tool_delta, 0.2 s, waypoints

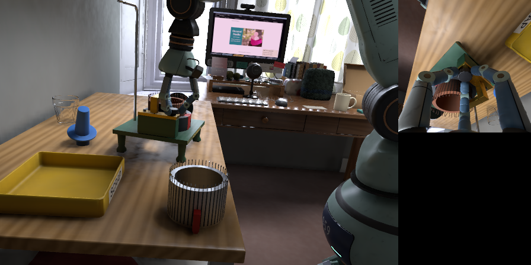R -52 176 759, -7 99 8, -100 -6 -4, 28, tips 0 -22 146, 21 10 146, -19 11 146. Base. Camera 320, 3 30 95, 100 -8 0

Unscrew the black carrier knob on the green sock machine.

R500500501500500581502t500499501i500500499m498501500 B500500500
